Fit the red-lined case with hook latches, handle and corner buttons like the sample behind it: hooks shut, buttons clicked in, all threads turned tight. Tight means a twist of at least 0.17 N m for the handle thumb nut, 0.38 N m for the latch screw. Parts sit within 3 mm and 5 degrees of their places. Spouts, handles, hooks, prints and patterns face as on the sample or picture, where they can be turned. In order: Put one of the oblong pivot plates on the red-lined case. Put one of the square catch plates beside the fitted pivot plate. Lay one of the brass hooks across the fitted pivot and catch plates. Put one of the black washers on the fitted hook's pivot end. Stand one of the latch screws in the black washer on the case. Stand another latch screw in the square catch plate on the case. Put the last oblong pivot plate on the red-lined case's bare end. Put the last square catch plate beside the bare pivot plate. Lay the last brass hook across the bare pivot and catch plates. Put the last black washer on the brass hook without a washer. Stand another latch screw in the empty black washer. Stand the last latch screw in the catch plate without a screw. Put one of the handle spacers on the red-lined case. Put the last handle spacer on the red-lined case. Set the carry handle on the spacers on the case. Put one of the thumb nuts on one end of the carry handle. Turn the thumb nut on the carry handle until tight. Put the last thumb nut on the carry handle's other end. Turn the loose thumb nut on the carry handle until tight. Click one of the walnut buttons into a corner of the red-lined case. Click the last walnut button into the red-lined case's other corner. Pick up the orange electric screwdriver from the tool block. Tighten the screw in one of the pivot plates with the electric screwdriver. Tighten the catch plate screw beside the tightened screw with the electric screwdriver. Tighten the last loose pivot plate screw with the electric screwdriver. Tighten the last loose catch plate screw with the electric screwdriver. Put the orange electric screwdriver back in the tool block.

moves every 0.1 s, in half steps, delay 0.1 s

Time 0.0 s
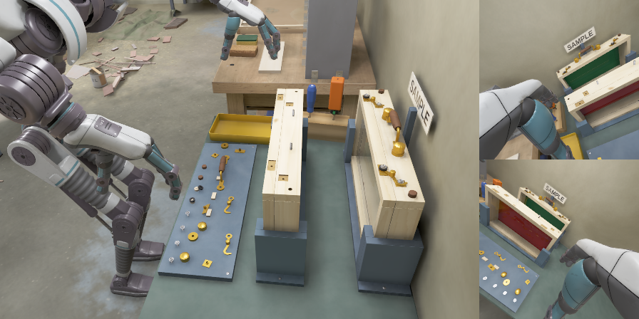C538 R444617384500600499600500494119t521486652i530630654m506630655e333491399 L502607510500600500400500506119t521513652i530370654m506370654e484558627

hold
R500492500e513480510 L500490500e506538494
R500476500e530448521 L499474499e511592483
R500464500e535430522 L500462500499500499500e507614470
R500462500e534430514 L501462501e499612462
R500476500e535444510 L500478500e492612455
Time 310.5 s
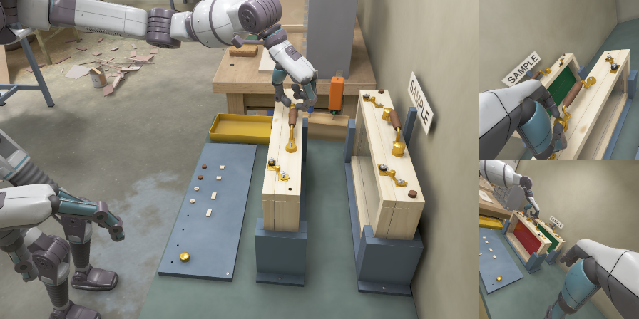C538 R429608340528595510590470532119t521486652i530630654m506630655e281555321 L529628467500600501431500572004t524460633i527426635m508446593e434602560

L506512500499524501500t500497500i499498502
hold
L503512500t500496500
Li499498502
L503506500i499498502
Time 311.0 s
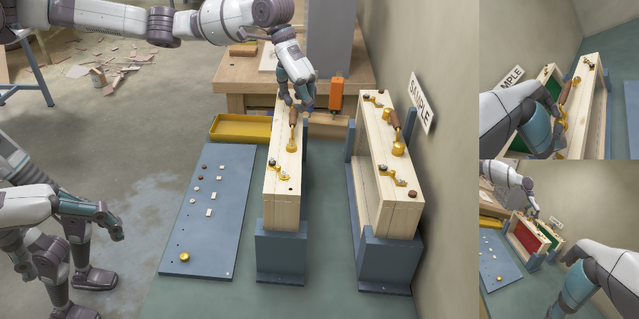C538 R429608340528595510590470532119t521486652i530630654m506630655e281555321 L530627467500600500444500583003t524460634i527425635m508446593e434601559

L504498499500498500500
L503496500500472500500t500496499i499498501e497510506
L500498500500440500500t500497499i500499500
L499500501500422500500t500500499i500501499
L497500500501414499500i500501499
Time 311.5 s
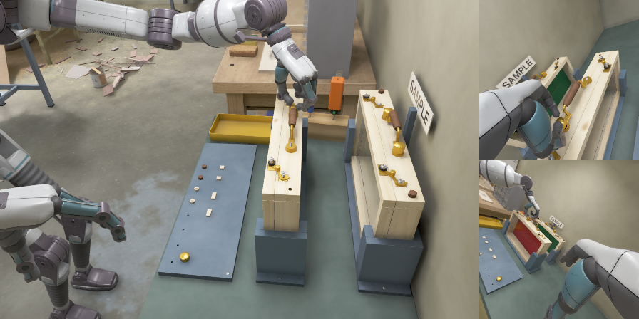C538 R430608340528596510590470532119t521486652i530630654m506630655e281555321 L530627467499600500418500558001t524456633i526423637m508446593e433604561

L497500500501408499500t500502500
L497500497501400499500i500501499
L497500497501394499500
L497500497504390499500e511486405
L496500499506390500500
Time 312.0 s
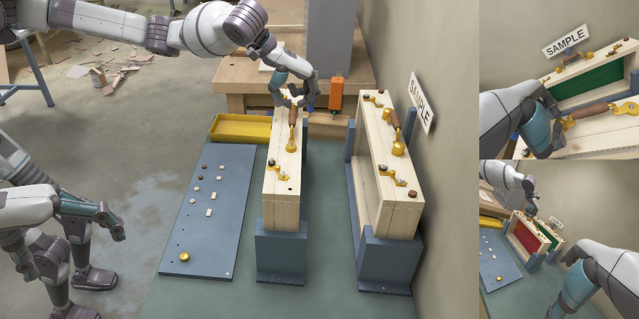C538 R429608340528596510590471532119t521486652i530630654m506630655e281555321 L529627467500600498409499459002t524458633i526425635m508446593e434605547

L497504497504420499500
L497512497504466499500
L500514503503524500500
L501514501503574503500
L503512503501602501500i500500501
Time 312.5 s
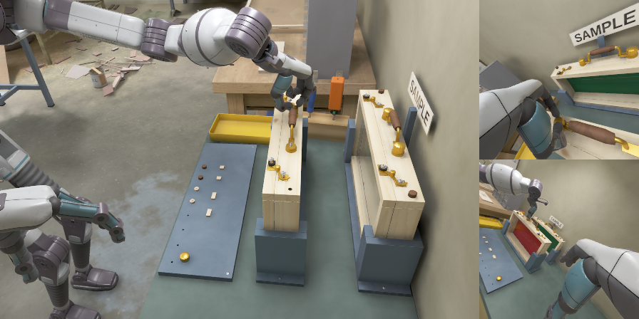C538 R429608340528595510590470532119t521486652i530630654m506630655e281555321 L529628467500600500405500467003t524459633i527425634m508446593e434605542

L503512503501610501500t500501501
L504512501499608501500i500500502
L504512501499602501500
L504512501499596501500t500500501
L504512499497592503500
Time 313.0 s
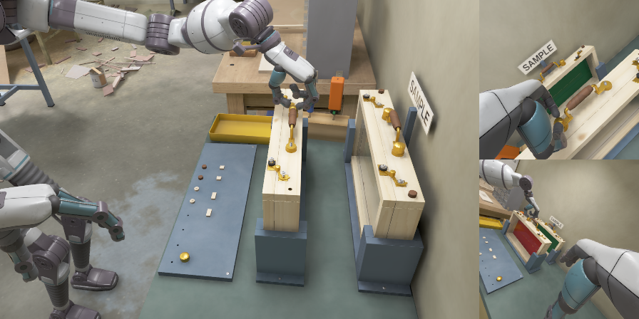C538 R429608340528595510590470532119t521486652i530630654m506630655e281555321 L529628467500600501418500557003t524460633i527426635m508446593e433606559

L504512499497588503500i499499502e508468506
L504506499499566501500t499499501i499498502e513458504
L506498500
L503496500499488501500e497506503
L501496501500448500500t500498500
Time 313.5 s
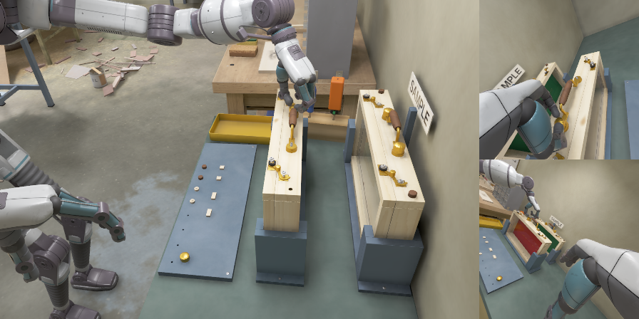C538 R430608340528596510590470532119t521486652i530630654m506630655e281555321 L530627467499600501435499576003t524459634i526424637m508446593e434601560

L497500503500424500500i500500499
L496500501499416499500i500501499
L497500500500412497500t500500499
L499500499501406499500
L499502499503398500500
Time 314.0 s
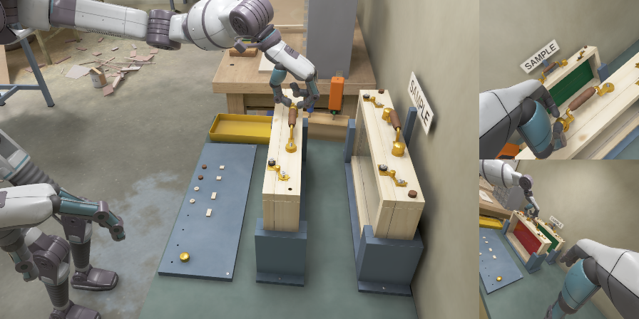C538 R429608340528596510590470532119t521486652i530630654m506630655e281555321 L530627468499600499401499514002t524458633i526425636m508446593e434604558

L496502496503392500500t500501500e511488411
L494500497504388499500
L496502499504408499500
L497510497504452499500
L500516500506508500500
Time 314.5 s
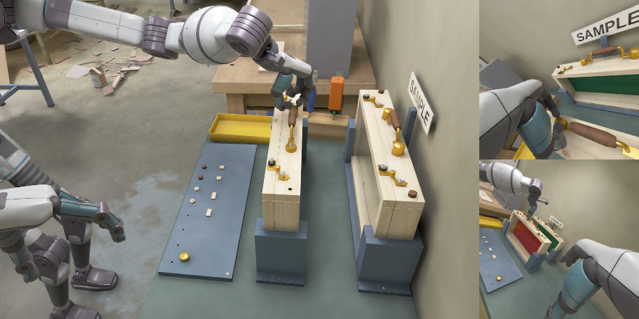C538 R429609340528596510590470532119t521486652i530630654m506630655e281555321 L529628467501600499421500438003t524459633i526425635m508446593e435602537

L501514501504564501500
L501514501501598501500
L503512503500612503500
L504512501500610503500
L503512500499604501500t500499501
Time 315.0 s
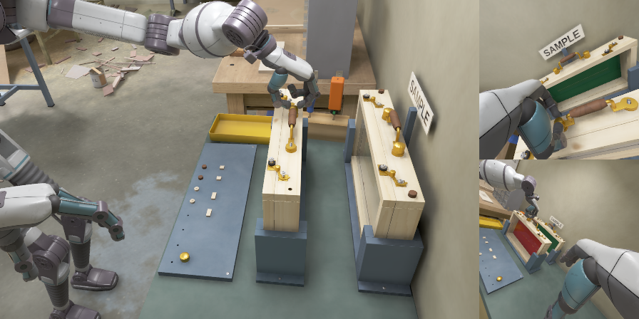C538 R429608340528595510590470532119t521486652i530630654m506630655e281555321 L529628467500600501401500513004t524460633i527425635m508446593e433605556

L503512500499598501500
L504512499499592501500e500490523
L504512499497590503500e510466513
L504508499497572503500e513452507
L506500500499538501500e508466503
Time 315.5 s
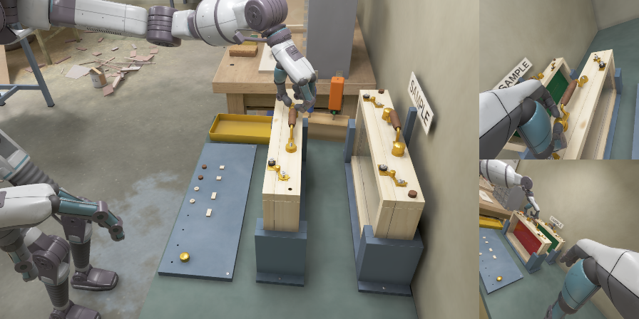C538 R429608340528595510590470532119t521486652i530630654m506630655e281555321 L530628467500600501443499582004t524460633i526425635m508446593e435599562

L503496500500496500500t500498501e499500501
L500496500500454500500t500498500e491528506
L499498501499428499500
L497500500499416499500
L497498500500412500500
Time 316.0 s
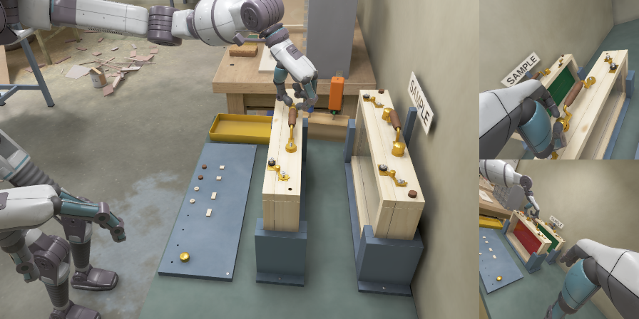C538 R429608340528595510590470532119t521486652i530630654m506630655e281555321 L530627468499600499409500542002t524458634i526425636m508446593e434602563

L497500497501408499500t500501500
L497502497503400497500
L497500497504392499500e509490415
L497498497503388500500
L497500497504402499500
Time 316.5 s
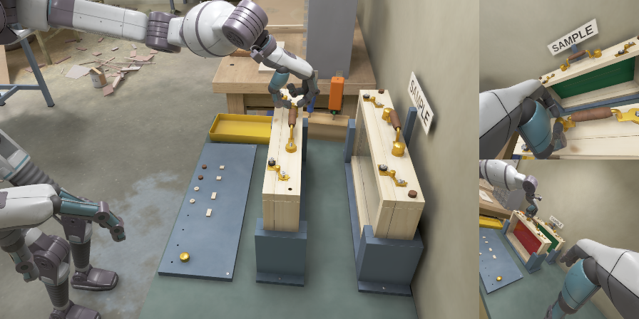C538 R429608340528596510590470532119t521486652i530630654m506630655e281555321 L529627468500600498409499459003t524459634i526425636m508446593e435602545

L497512497506444500500
L499516499504494499500
L500514503503552500500
L503514503501594501500
L503514503500612503500
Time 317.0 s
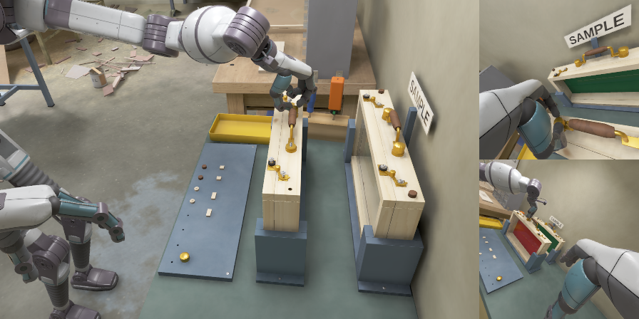C538 R429608340528595510590470532119t521486652i530630654m506630655e281555321 L529628467501600500402501479003t524459633i527425635m508446593e435603547

L504514501500612503500
L504512501499602501500e491504571
L503512500499594501500e494496548
L504512499499590501500e498494524
L504512499499588501500t500498500e503490506
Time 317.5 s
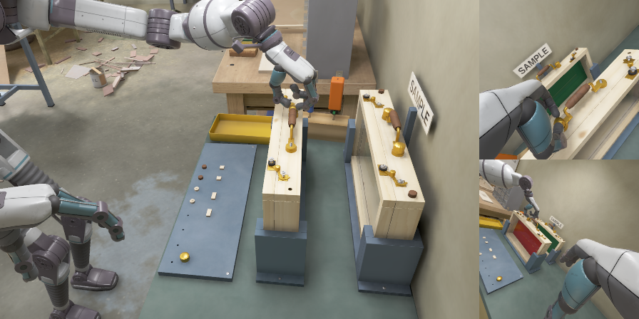C538 R429608340528595510590470532119t521486652i530630654m506630655e281555321 L529628467500600501417500557004t524460633i527425635m508446593e433603562

L504512499499580501500e510472499
L506504500499550501500e510468499
L506496500499514501500
L503496500499468501500t500497500e492526497
L499498501500434500500e486544497
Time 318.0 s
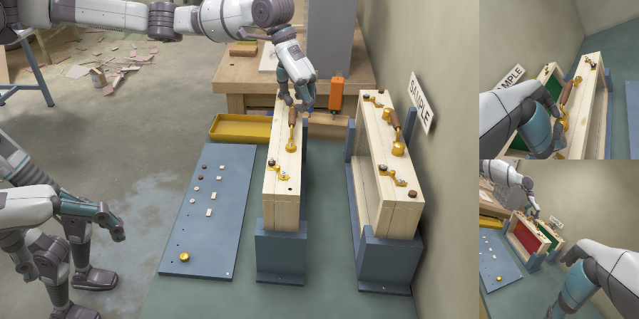C538 R430608340528596510590470532119t521486652i530630654m506630655e281555321 L530627467500600500436499577002t524458633i526425636m508446593e434600561

L496500501500416500500t500500499
L497498500500410497500t500501500
L497500500501406499500
L499502499501398499500
L497500497504392499500
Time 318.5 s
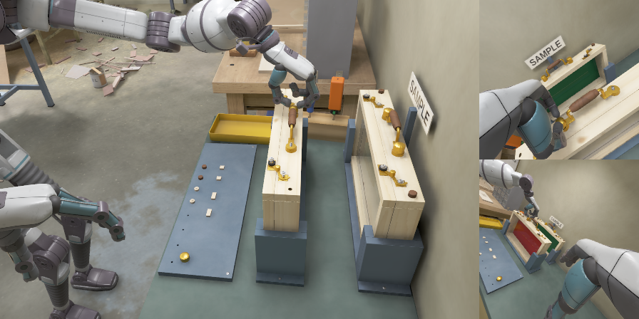C538 R429608340528596510590470532119t521486652i530630654m506630655e281555321 L529627468499600498400499503002t524458633i526425636m508446593e433605555

L497498497504388499500e512482398
L496500496504396499500
L497508497504434499500
L499514499506482500500
L500514503504542501500
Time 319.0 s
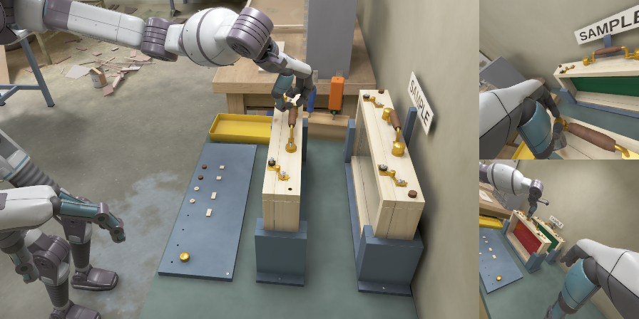C538 R429609340528595510590470532119t521486652i530630654m506630655e281555321 L529628467501600499421500438003t524458633i526425635m508446593e435603536

L501514501501588501500
L503514503500610503500
L503514503500614503500t500500501
L503512500499606501500
L503512500499598501500
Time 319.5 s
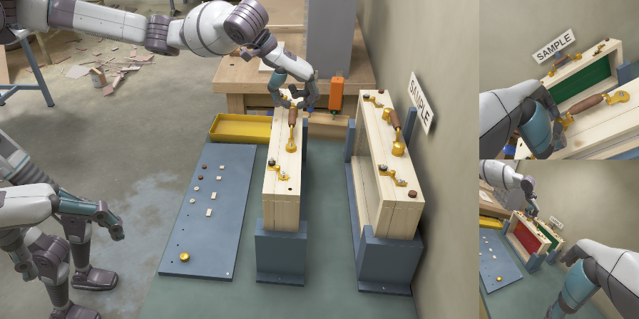C538 R429608340528595510590470532119t521486652i530630654m506630655e281555321 L529628467500600501405500532003t524459633i527425635m508446593e433606557

L504512499499594501500
L506512500499588501500
L504512499499582501500
L504512499499554501500
L504512499499522501500
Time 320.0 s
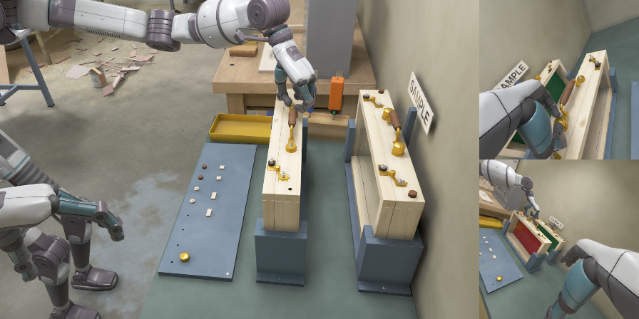C538 R429608340528595510590470532119t521486652i530630654m506630655e281555321 L530628467501600501444500583004t524460633i527425635m508446593e434604558

Le500498503
hold
Lt500498501
hold
L503504500
L503498500500498500500
